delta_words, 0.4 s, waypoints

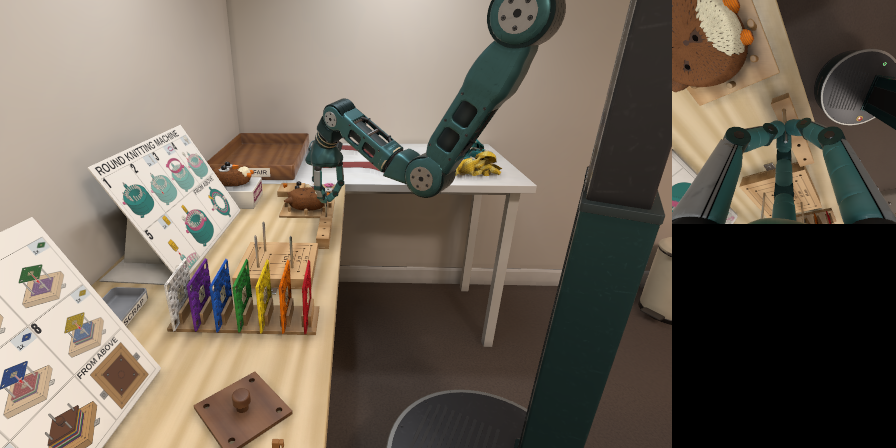R -32 412 1088, 0 100 0, 59 0 -81, 1, tips 0 -8 152, 9 5 152, -7 4 152. Base. Camera 503, 0 41 91, 100 1 0

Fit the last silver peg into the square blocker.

R up 19 tipaway 0 close 1t500508496i487493493m511493493 B500500501
